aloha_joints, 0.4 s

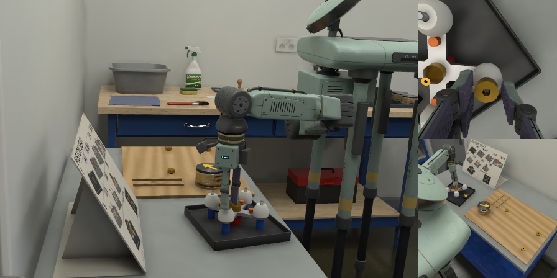R joints -89 109 90 70 -108 -96 -134, 597 482 954, 0 0 -100, 47 88 -1, 31. Torso joints 618. Base. Camera 874 1636 1415, -18 -95 -25, -98 18 5
[-1.549, 1.897, 1.579, 1.218, -1.884, -1.678, -2.334, 0.26, 0.618, 0.000, 0.000, 0.000]

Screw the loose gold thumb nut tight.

[-1.550, 1.920, 1.611, 1.218, -1.916, -1.656, -2.835, 0.15, 0.618, 0.000, 0.000, 0.000]
